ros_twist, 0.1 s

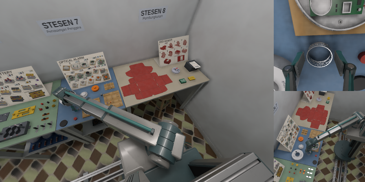R 597 517 25, 0 0 -100, -100 0 0, 63. Base. Camera 24 144 830, 55 -21 -81, -35 -94 0

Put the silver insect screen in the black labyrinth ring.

twist: {linear: {x: -0.001, y: 0.002, z: -0.011}, angular: {x: 0.00, y: 0.00, z: 0.00}}
gripper: {position: 0.063}
cmd_vel: {linear: {x: 0.000, y: 0.000}, angular: {z: 0.00}}
